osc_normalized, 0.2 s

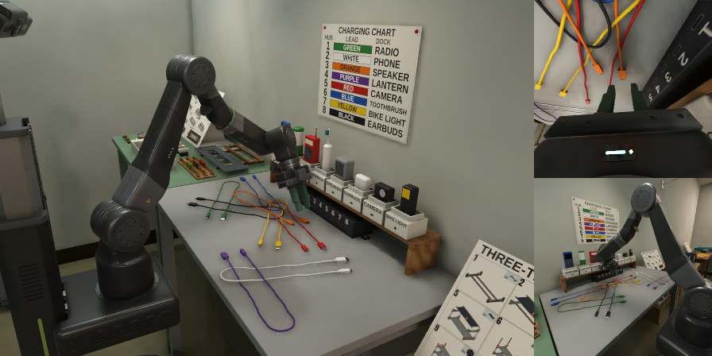R 610 -21 56, 11 -45 -88, 97 24 0, 28. Base. Camera -68 -1038 610, 44 82 -36, 88 -47 1

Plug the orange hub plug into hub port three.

[0.004, -0.005, -0.080, 0.012, -0.002, -0.002, 0.49, 0.000, 0.000, 0.000]
